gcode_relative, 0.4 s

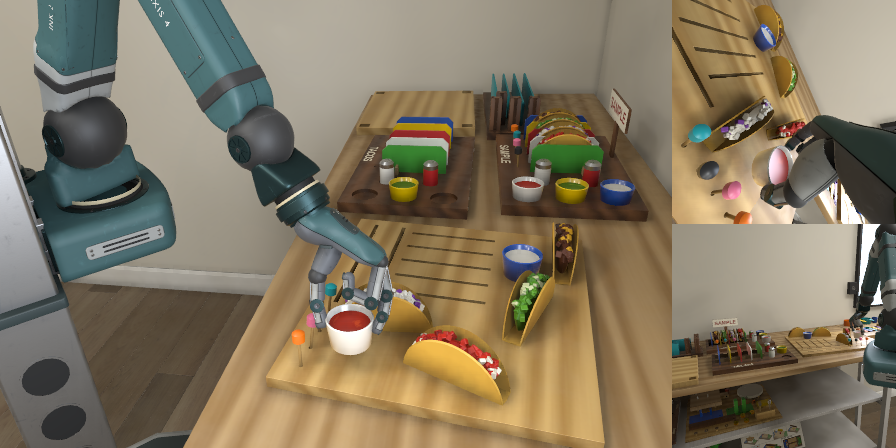R 229 -438 81, -28 -21 -94, 74 -67 -7, 33, tips 15 14 124, 15 80 126, 7 43 65. Base. Camera -63 -893 495, 47 75 -46, 83 -55 -6

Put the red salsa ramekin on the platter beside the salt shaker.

G91 G1 X0.0 Y0.0 Z6.8 A0.0 B0.0 C0.0 S18.2
M100 (middle) 0.0 1.0 -2.0
